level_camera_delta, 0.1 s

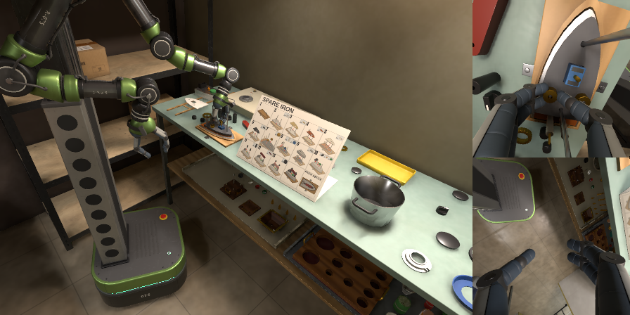R -269 611 871, 29 95 10, 89 -31 33, 49, tips 0 -34 146, 12 32 147, -12 32 147. L -50 720 1316, 0 100 1, -63 1 -78, 12, tips 0 16 145, 12 -13 146, -12 -13 146. Base. Camera 775, 3 59 81, 100 -4 0

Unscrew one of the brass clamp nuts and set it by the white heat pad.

R500500500500500500501t500500500i500500500m500500500 L501500499499438500488t500492497i500506497m500508497
